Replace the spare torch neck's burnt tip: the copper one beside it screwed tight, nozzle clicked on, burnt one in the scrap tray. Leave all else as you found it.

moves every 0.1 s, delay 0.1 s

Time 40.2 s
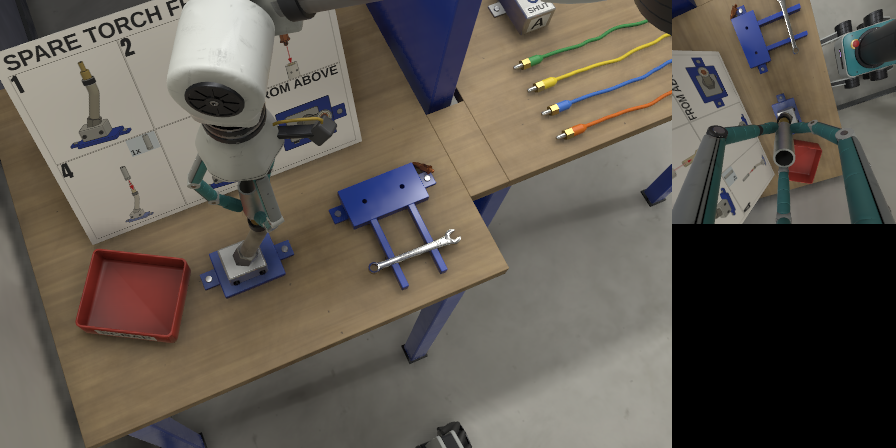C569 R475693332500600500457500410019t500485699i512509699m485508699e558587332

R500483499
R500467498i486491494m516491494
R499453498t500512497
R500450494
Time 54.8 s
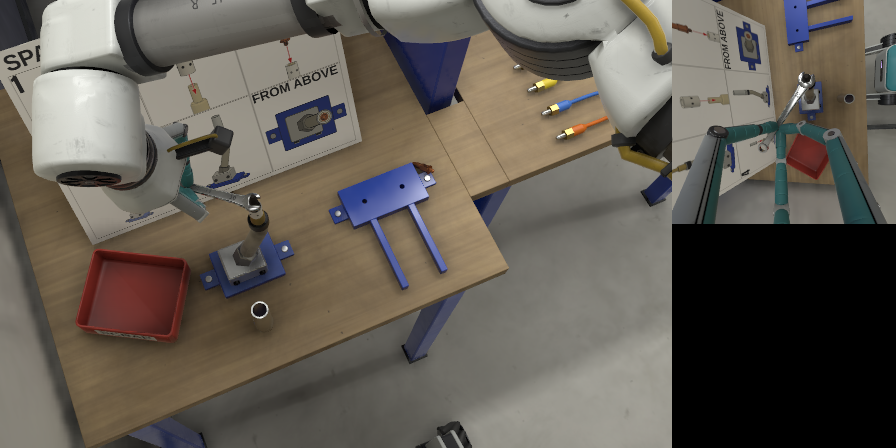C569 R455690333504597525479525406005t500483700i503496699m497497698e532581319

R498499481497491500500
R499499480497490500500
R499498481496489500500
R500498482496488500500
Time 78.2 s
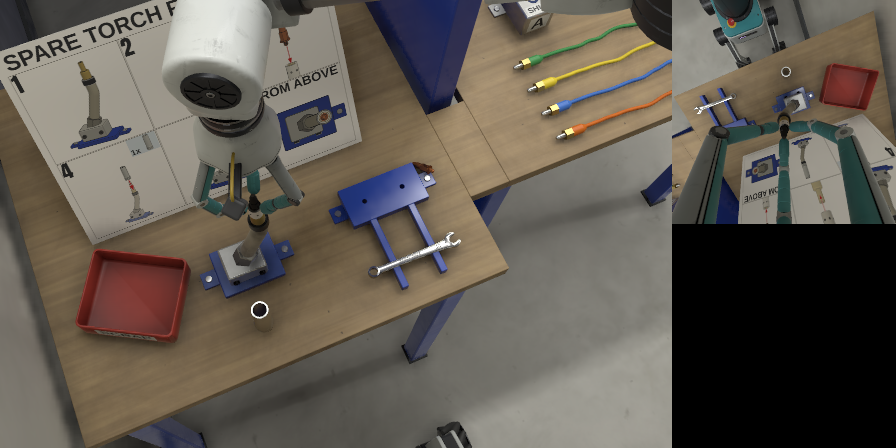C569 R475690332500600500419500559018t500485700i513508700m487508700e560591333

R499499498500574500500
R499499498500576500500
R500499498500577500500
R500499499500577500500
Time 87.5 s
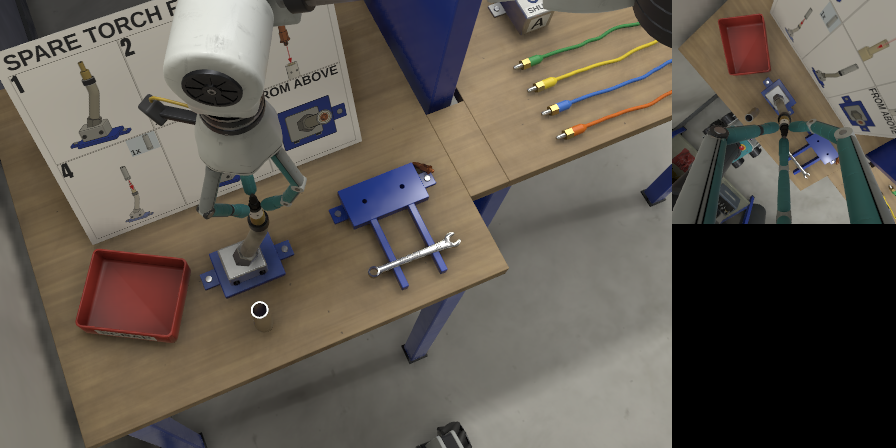C569 R475690332500600499580501560017t500485699i513507700m487507700e561591333

R499499498500578499500
R499499498500578499500e498497499
R500499498500578500500
R500499499500577500500
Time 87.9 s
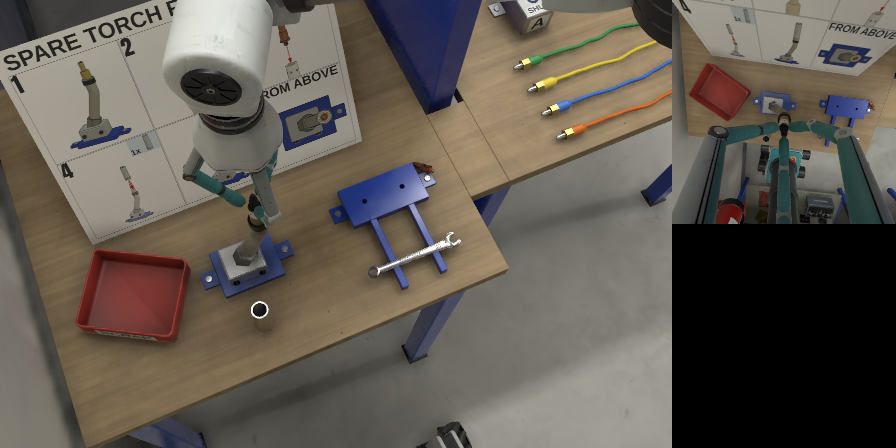C569 R475690332500600499599500483017t500485699i513507700m487507700e560590333

R500499499500577500500
R500499499500577500500
R500499499500577499500
R499499498500578499500
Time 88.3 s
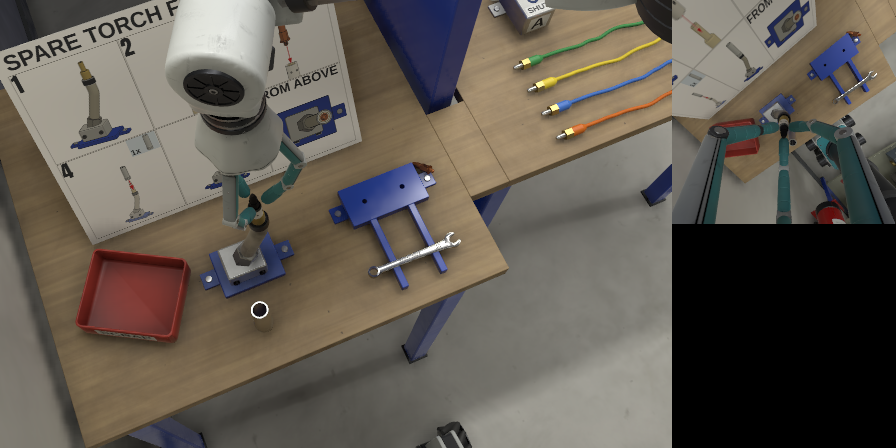C569 R475690332499600499556500417017t500485699i513507700m487507700e561590333

R499499498500578499500e498497500
R499499498500578500500
R499499499501577500500
R500498499500577500500
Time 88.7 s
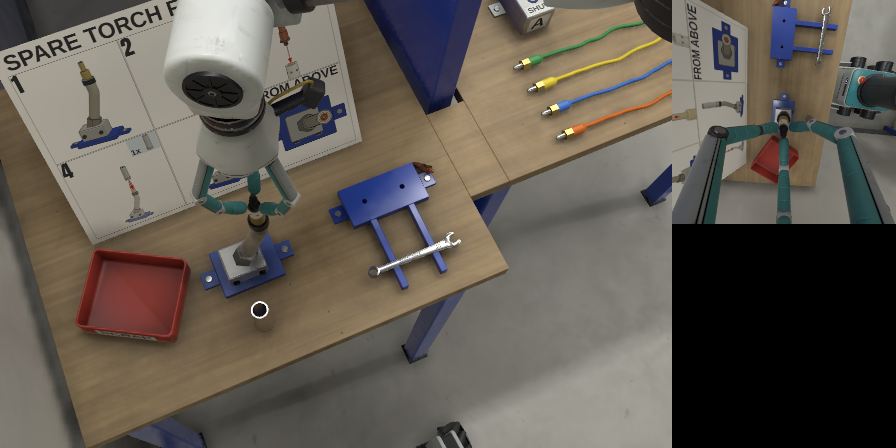C569 R475690332500600500489500401017t500485699i513507700m487507700e560589333

R500499499500565500500
R500499499500544500500
R499499499
hold
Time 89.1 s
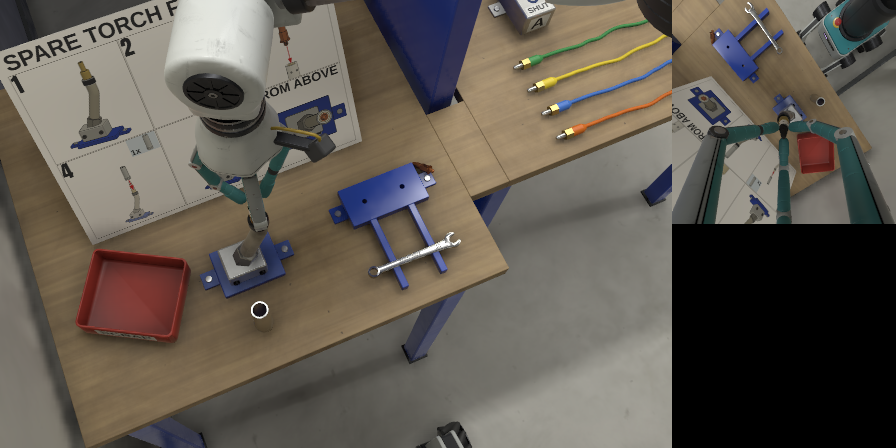C569 R475690332500600500425500434017t500485699i513507700m487507700e560588333

hold
R500499499500501500500
R500499499t500504501i495497500m505497500
hold
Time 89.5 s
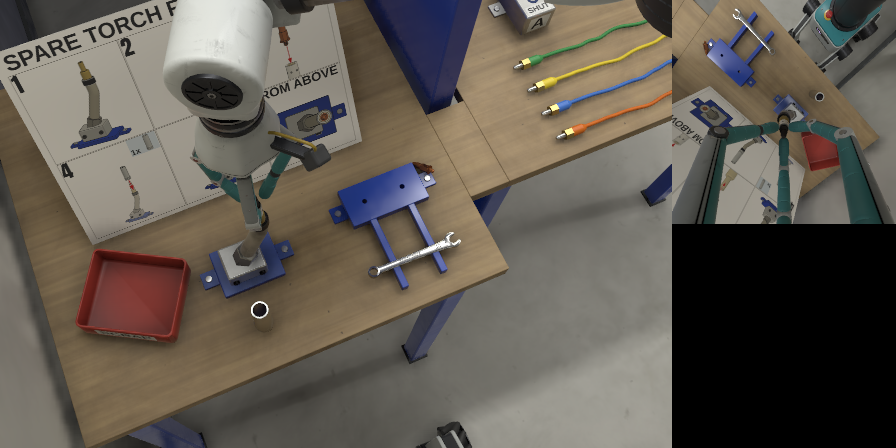C569 R475690332500600500422500437017t500485699i513507700m487507700e560588333

Rt500505500i495497500m505497500
Rt500506500i495497500m501500500
Rt500506499i499500499
Rt500503499i495497498m506497498
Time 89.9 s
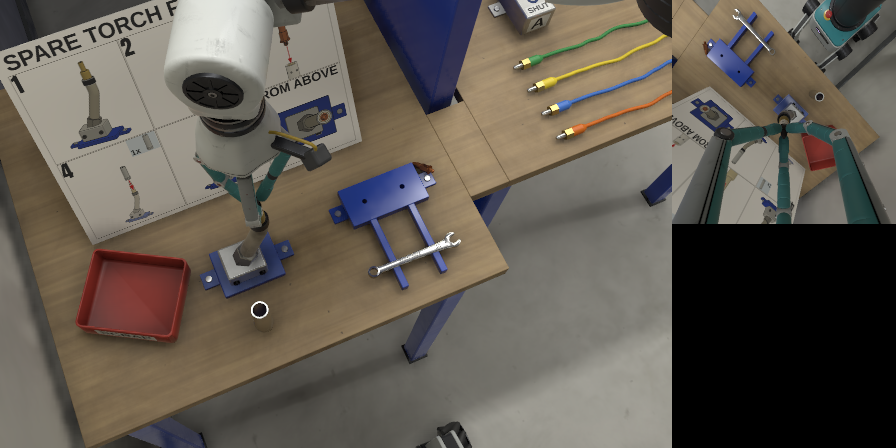C569 R475690332500600500422500437008t500490700i509505701m491505700e560588333

Rt500506497i490494495m512493495
Rt500507497i488493495m513492495
R499499498500488500500m511493495
R500499498500467500500t500508497
R500499498500446500500m512494496
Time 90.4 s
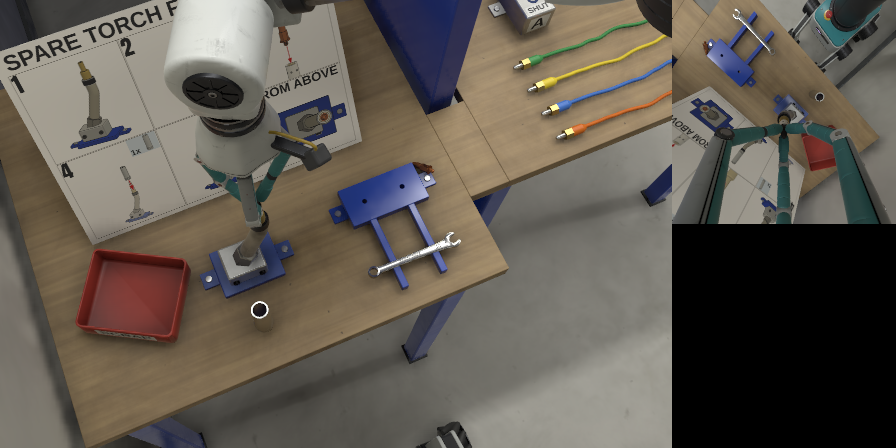C569 R475690332500600500425500434006t500491700i508505700m492504700e560589333

R499499499500432500500i489493495m512495495
R499499499500426500500m513495495
R499499498501424500500t500509497i488492495m514494495e500501499
R500498498501423500500t500510496i486492494m515493494
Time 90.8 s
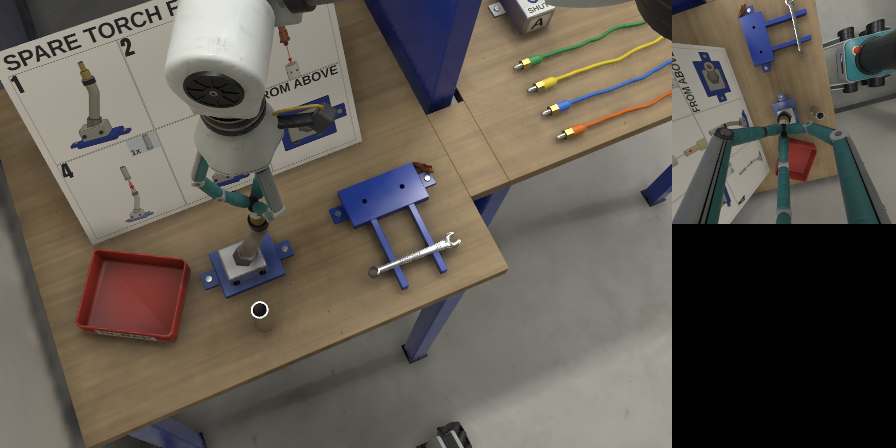C569 R475690332499600500483500402005t500491699i508505699m492504700e561590333

R500498498501422500500t500511496i485491494
R499499498500422500500
R500499498500422500500
R499499498500422500500
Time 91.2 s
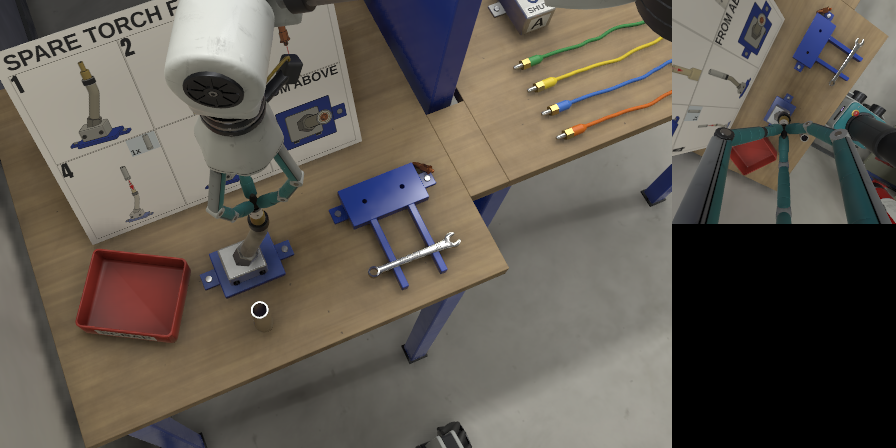C569 R475690332499600500551500414005t500491699i508505700m492504700e560589333

R500499498500422500500
R500498498500422500500
R500499498500423500500
R500499498500423500500
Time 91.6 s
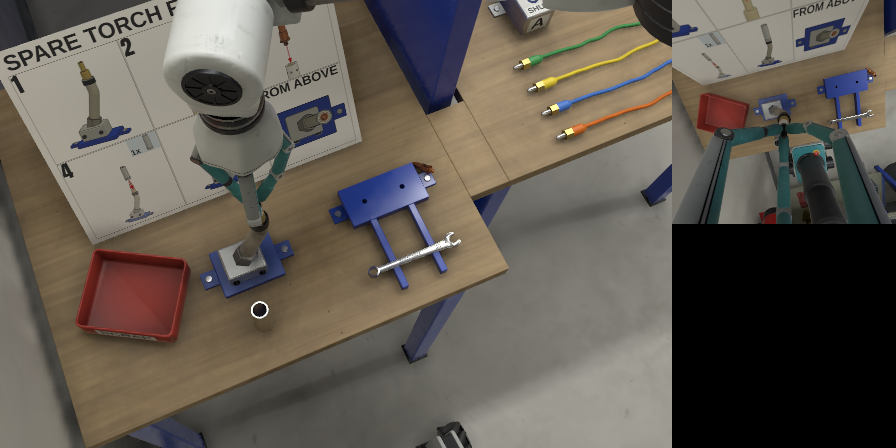C569 R475690332500600499599500487005t500491699i508504700m492504700e560591333

R500499498500423500500
R500498499500422500500
R500498499500422500500
R500498499500422500500
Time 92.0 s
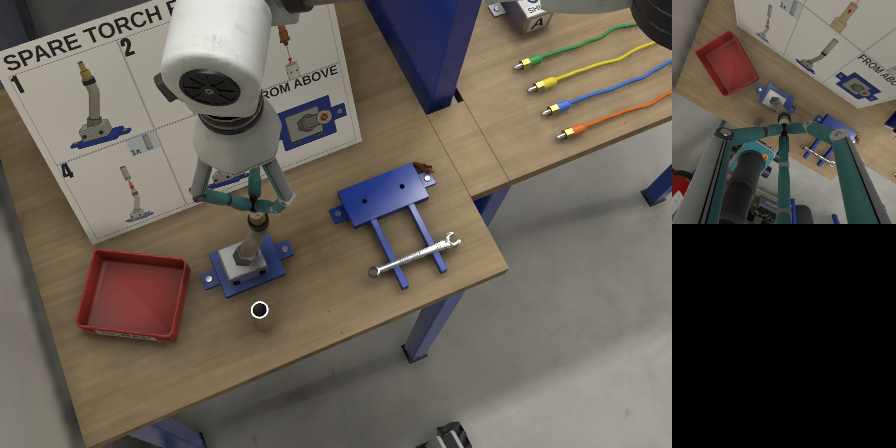C569 R475690332500600499578500562005t500491699i508505700m492504700e560591333

R500499499500422501500
R500499498500422501500
R500499499500423500500
R499499498500423500500
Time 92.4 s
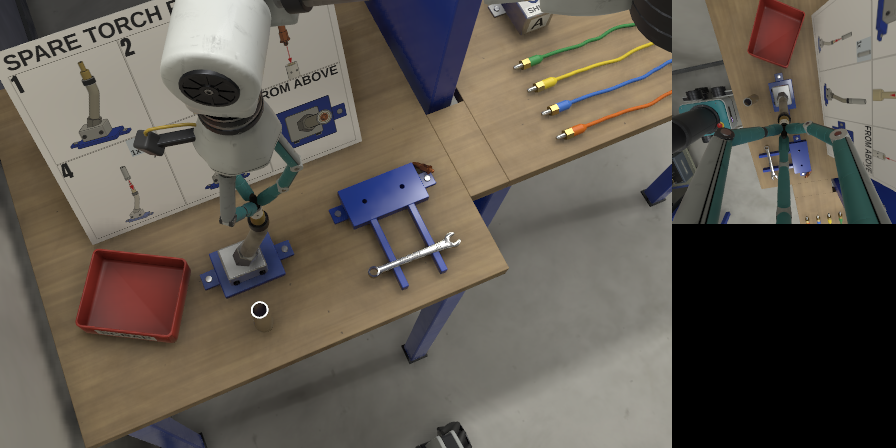C569 R475690332500600500509500600005t500491699i508505700m492504700e561591333

R499499499500423500500
R499499499500422500500
R500499499500422500500e501498501
R500499498500434500500
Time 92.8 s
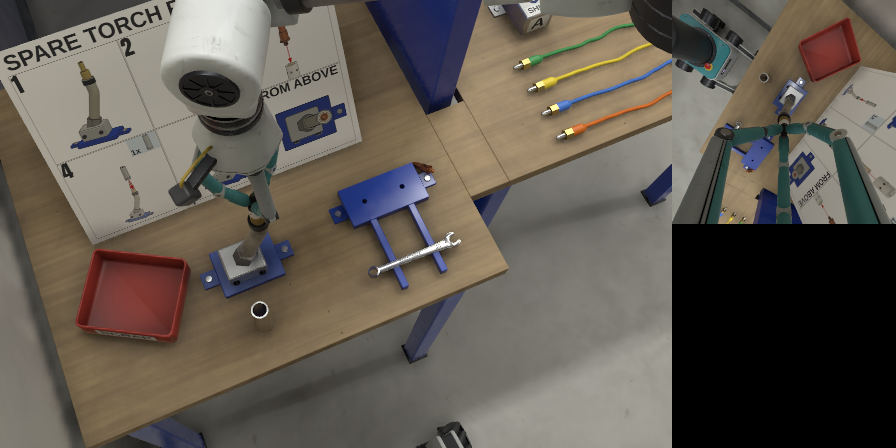C569 R475690332500600500435500576005t500491699i508505700m492504700e561592333

R500499498500456500500
hold
R499499499500491500500
hold
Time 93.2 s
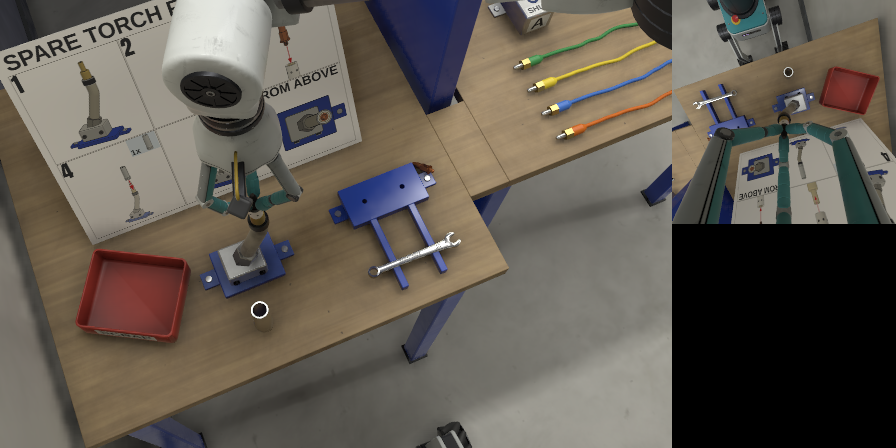C569 R475690332500600500407500537005t500491699i508505700m492504700e561591333

hold
Rt500510496m516494493
hold
hold
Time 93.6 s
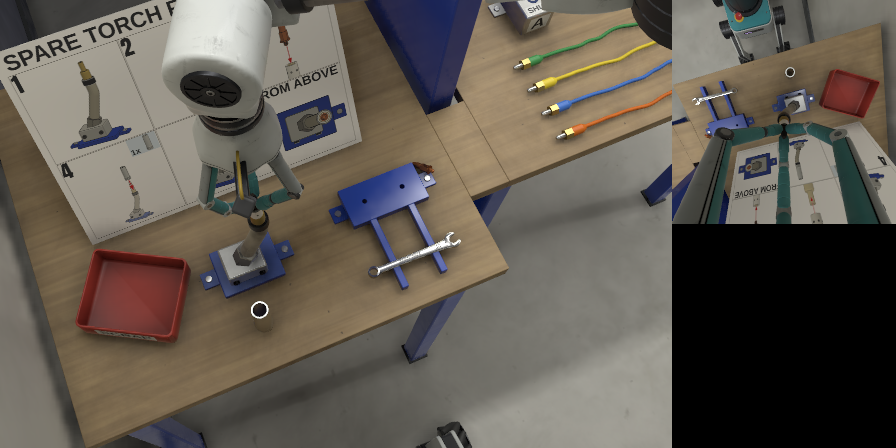C569 R475690332500600500407500536005t500491699i508504700m492504699e561591333

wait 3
Rt500505498i492496497m508497497
Rt500501500i500500501m500500501
Rt500499500i501500500m499500500
Rt500498500i501501500m499501500
R500500499i502501499m499501499
Rt500498500i502501500m498502500
Rt500497500i503502500m497502500
Ri503502500m497502500
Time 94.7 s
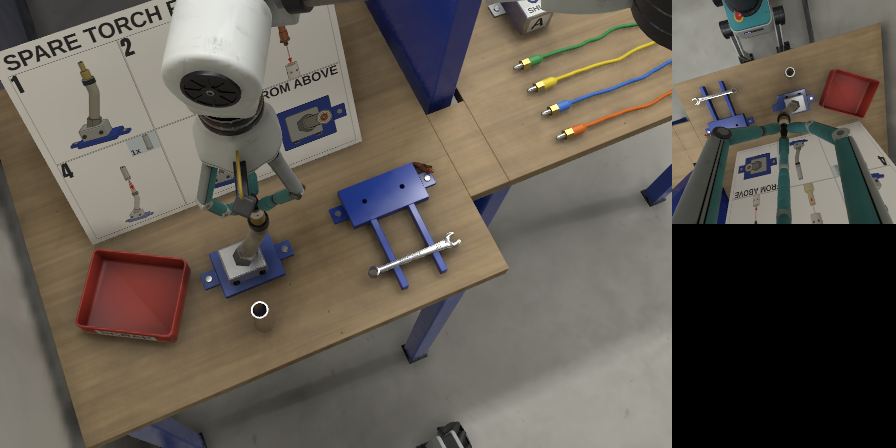C569 R475690332500600500407500536013t500487699i511506700m489507700e561591333

Rt500498500
hold
R499499498500512500500
R499499499500533500500
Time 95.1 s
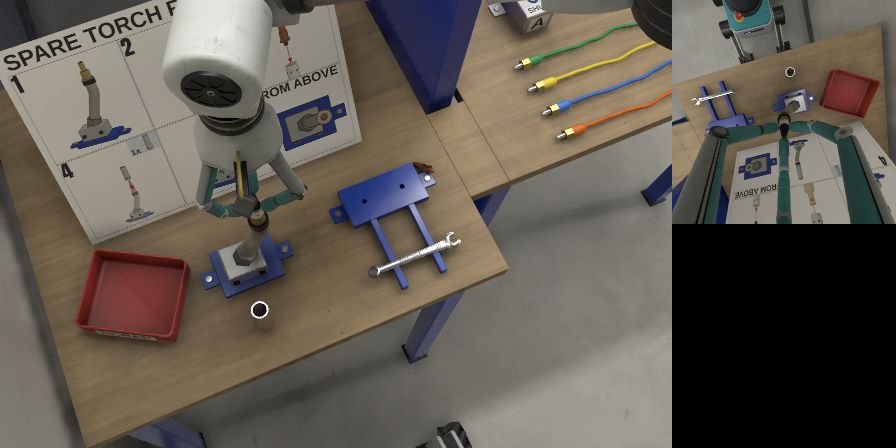C569 R475690332500600500407500537018t500485699i513508700m487508700e561591333

R499499499500554500500
R499499499500568500500
R500499498500574500500
R500499498500576499500
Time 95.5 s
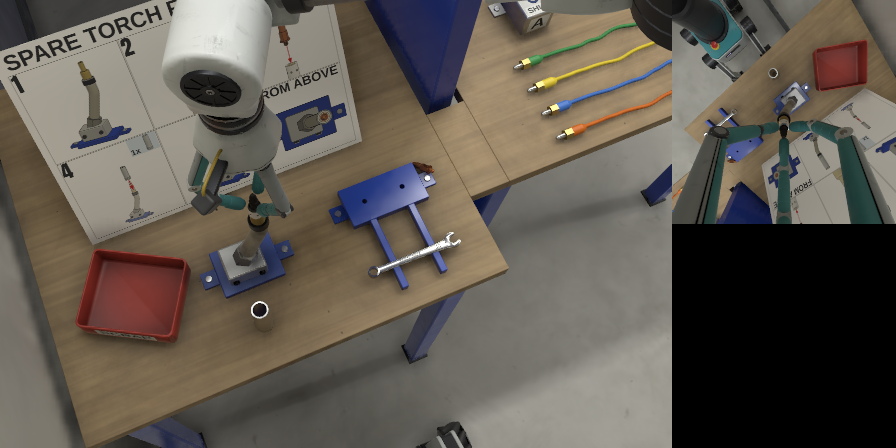C569 R475690332500600500445500584018t500485699i513508700m487508700e561591333

R500499498500577499500
R499499499500578500500
R499499499500578500500e500497500
R500499499501578500500
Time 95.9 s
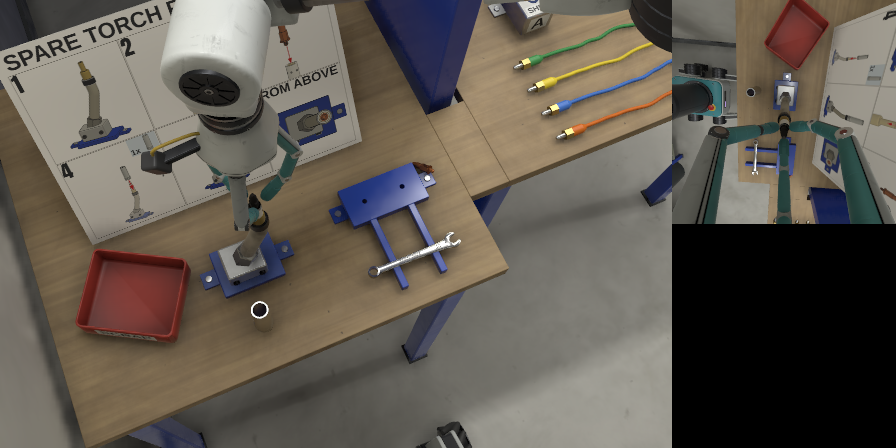C569 R475690332500600499512501599018t500485699i513508700m487508700e560592333

R500498499500577500500
R500499498500577500500
R499499499500577500500
R500499499500578500500
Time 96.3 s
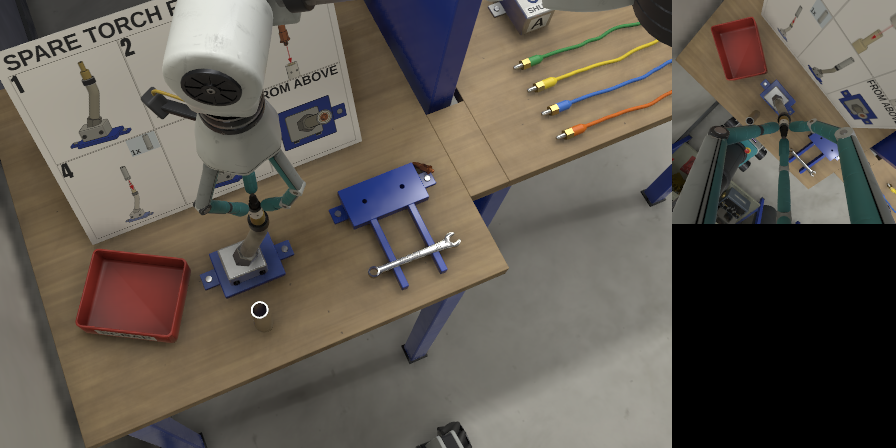C569 R475690332500600499585501552018t500485699i513508700m487508700e561590333

R499499499500578500500
R499499498500578500500
R500499498500577499500
R500499498500577499500
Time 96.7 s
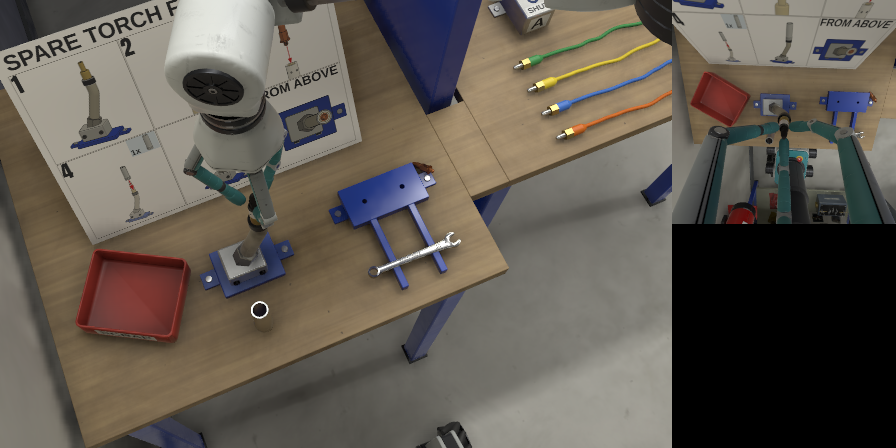C569 R475690332499600499597501474018t500485699i513508700m487508700e561590333

R500499499500577499500
R499499499500578500500
R499499499500578500500e500496500
R499499498500578500500
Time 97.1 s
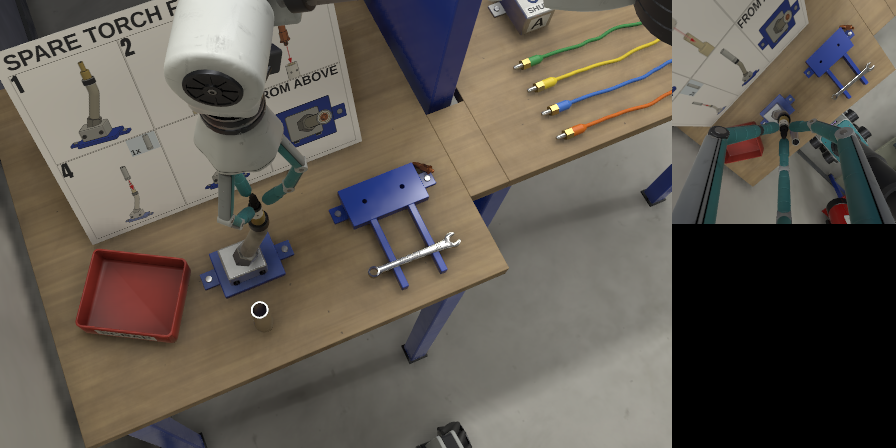C569 R475690332499600500548500412018t500485699i513508700m487508700e561590333

R500499498500577500500
R500499498500577500500
R500499499500577500500
R500499499500578499500
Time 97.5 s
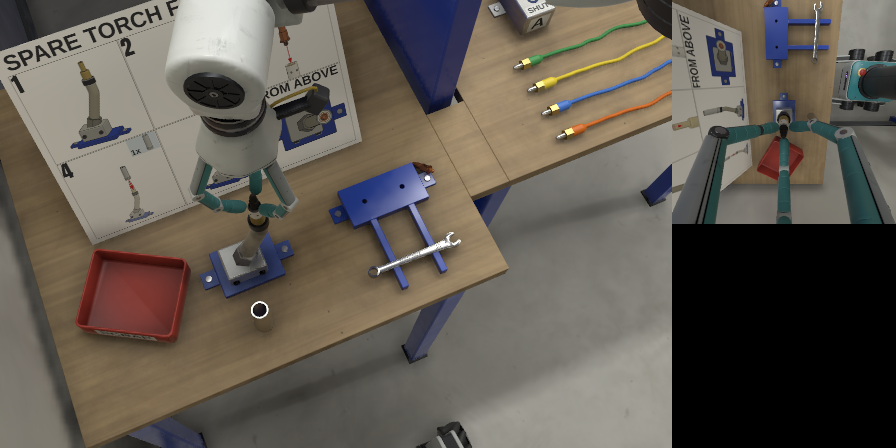C569 R475690332499600500470500404018t500485699i513508700m487508700e561589333

R499499499500566499500
R499499499500544499500
R499499499500523500500
hold
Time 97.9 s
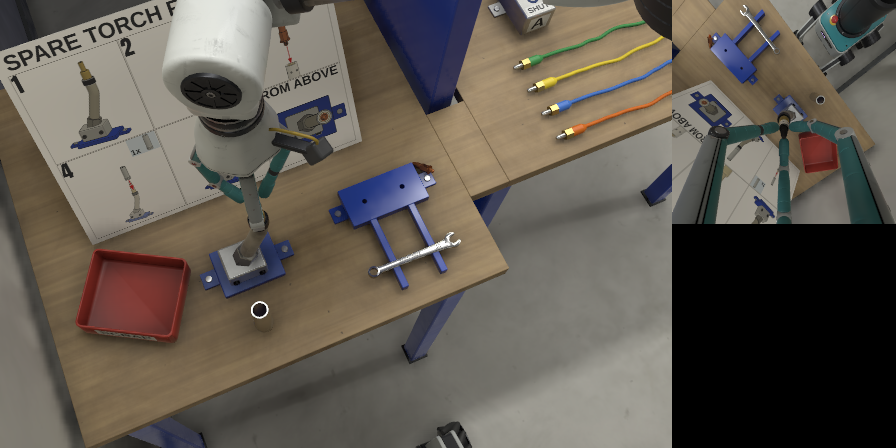C569 R475690332500600500424500435018t500485699i513508700m487508700e560589333

hold
hold
Rt500505500i495497500m504497500
hold
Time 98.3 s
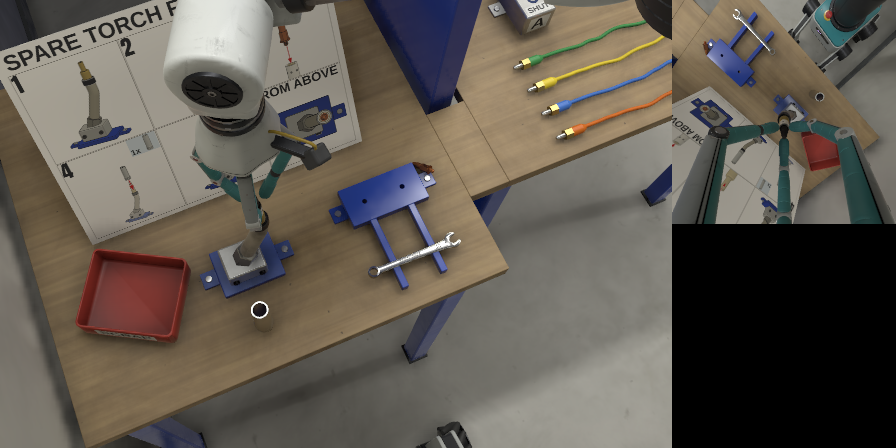C569 R475690332500600500422500437016t500486699i513507700m488507700e560589333

Rt500505500i495497500m504497500
Rt500505500i495497500m505498500
Rt500501500i499499499m505498500
Rt500502499i496498498m503498499
Rt500506497i491495496m508495496
Rt500509497i488493495m510494495
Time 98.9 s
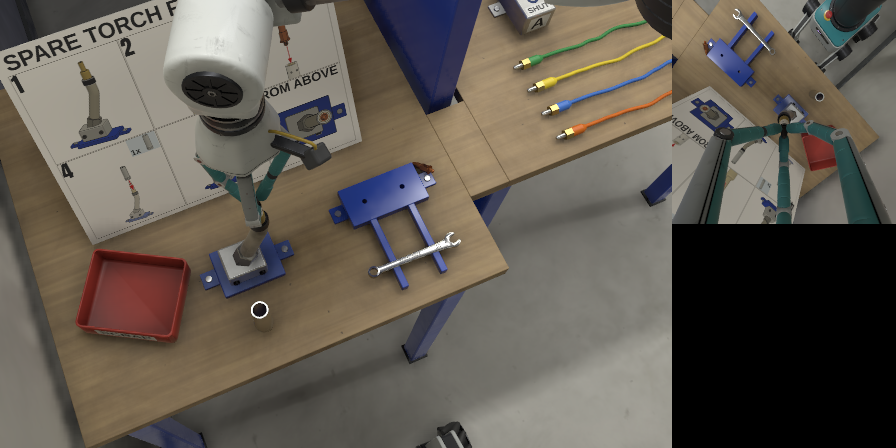C569 R475690332500600500422500437006t500491699i508505700m492504700e560589333

R500499498500488500500t500508497
R500499498500467500500
R500499499500446500500
R500499499500432500500i490493496
R500498499501426500500
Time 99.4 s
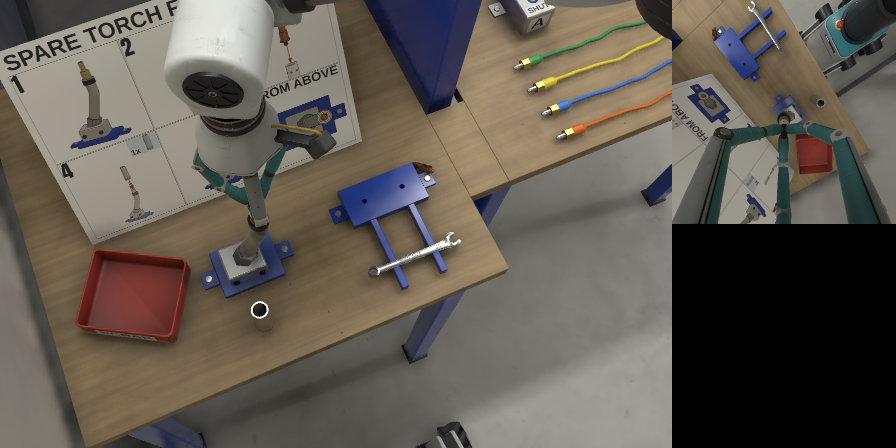C569 R475690332500600500447500415006t500491699i508505699m491504700e560589333

R499498499501423500500
R499498499501423500500t500509497i489492495m513494495
R499499499500423500500t500510497i488491495m514494494e501500500
R500499499500423500500t500510496i487490494m515493493
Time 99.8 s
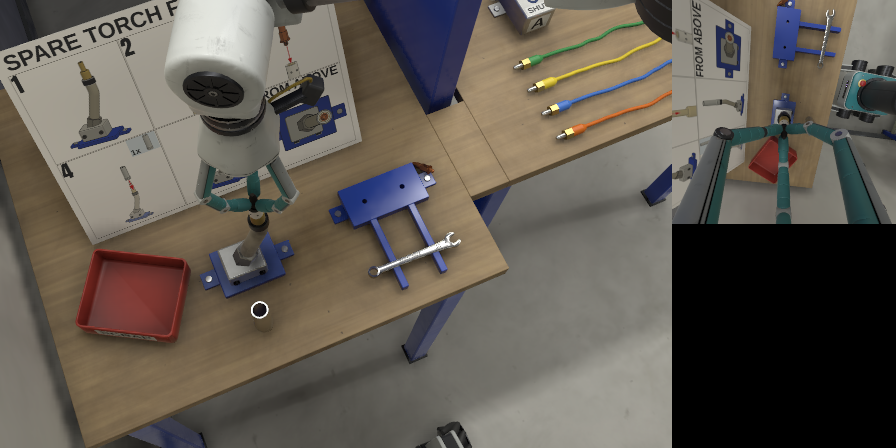C569 R475690332500600500523500403006t500491699i508505699m492504700e561590333

R500499499500422500500
R500498499500422500500
R500498499500422500500
R500498499500423500500
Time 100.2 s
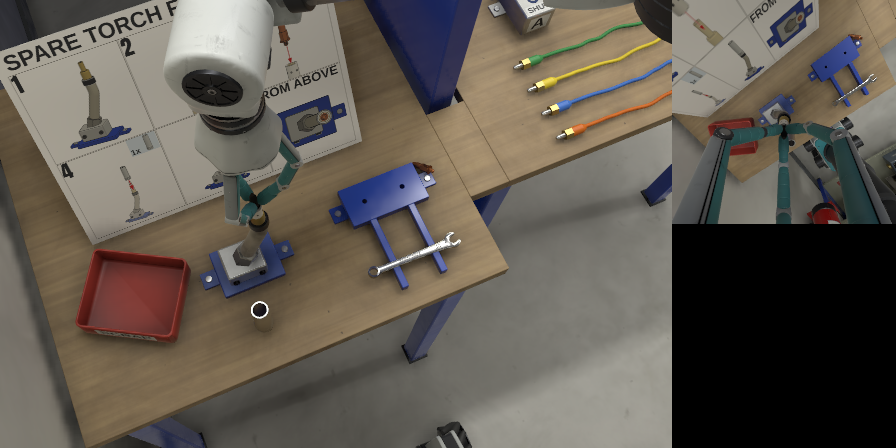C569 R475690332500600499586500449005t500491699i508505699m492504699e560590333

R500498499500423500500
R500498499500423501500
R500498499500422501500
R500498498500422501500
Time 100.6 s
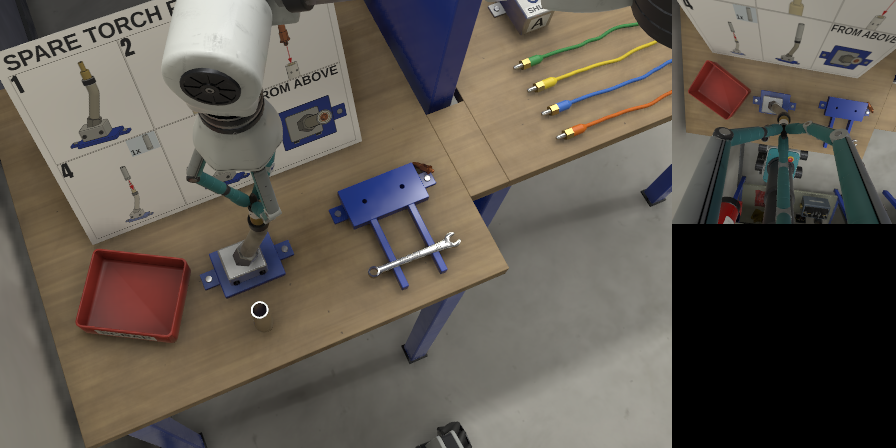C569 R475690332500600499596500526005t500491699i508504699m492504699e561591333

R499498498501422500500e497500499
R499498498501423500500
R499498498500423500500
R500499499500423500500
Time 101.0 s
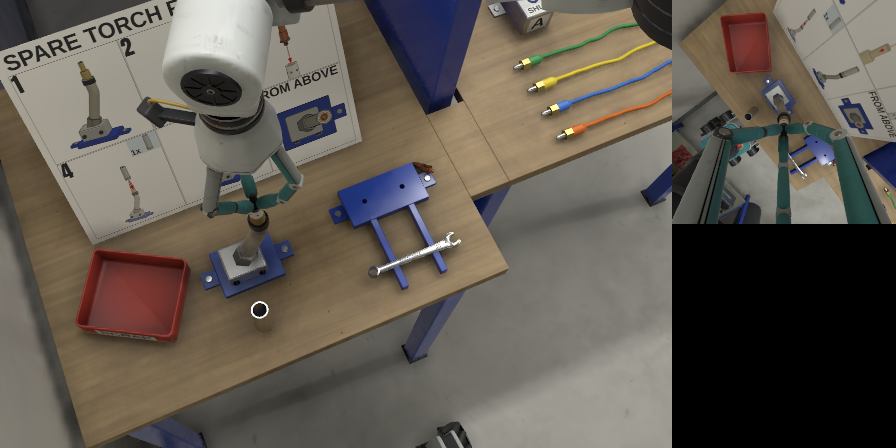C569 R475690332500600500548500588005t500491699i508504699m492504699e561591333

R500498499500422500500
R500498499500422500500
R500498499500422500500
R500498499500423500500
